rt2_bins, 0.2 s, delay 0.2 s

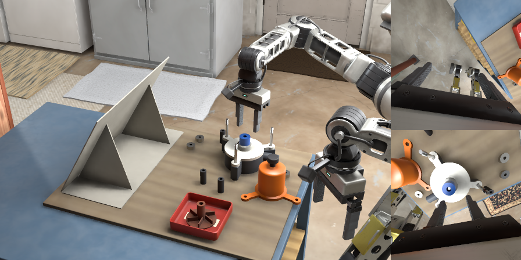R 394 -323 132, 1 0 -100, 55 -83 0, 48. L 434 213 233, 0 0 -100, 0 -100 0, 110. Base. Camera 949 947 963, -25 -81 -52, -95 30 -1

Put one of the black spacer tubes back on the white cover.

0 142 99 119 128 128 155 145 128 128 128 128 128 128 0 128 128 128
